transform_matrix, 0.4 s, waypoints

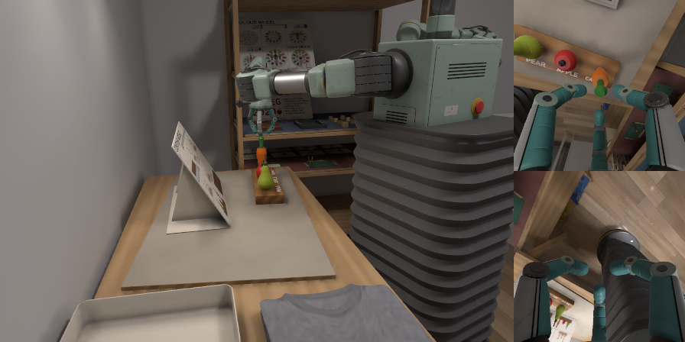R 349 -261 1139, 0 0 -100, -98 17 0, 35, tips 0 -26 132, 22 13 132, -22 13 133. L 606 228 1022, 0 0 -100, 91 42 0, 45, tips 0 31 146, 26 -15 147, -26 -15 147. Base. Camera -647 893 1306, 85 -43 -30, -46 -89 -3
right matrix: -0.173 -0.985 0.003 0.349 -0.985 0.173 -0.004 -0.261 0.003 -0.003 -1.000 1.139; gripper: 0.035; thumb: 0.000 -0.026 0.132; index: 0.022 0.013 0.132; middle: -0.022 0.013 0.133
left matrix: -0.423 0.906 0.002 0.606 0.906 0.423 -0.001 0.228 -0.002 0.001 -1.000 1.022; gripper: 0.045; thumb: 0.000 0.031 0.146; index: 0.026 -0.015 0.147; middle: -0.026 -0.015 0.147
base: 0.000 0.000 0.000

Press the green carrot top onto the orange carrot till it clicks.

right matrix: -0.173 -0.985 0.003 0.348 -0.985 0.173 -0.004 -0.261 0.003 -0.004 -1.000 1.139; thumb: 0.000 -0.025 0.132; index: 0.023 0.012 0.132
left matrix: -0.422 0.907 -0.001 0.547 0.907 0.422 -0.002 0.224 -0.001 -0.002 -1.000 1.079; gripper: 0.057; thumb: 0.000 0.037 0.146; index: 0.032 -0.018 0.147; middle: -0.031 -0.019 0.147
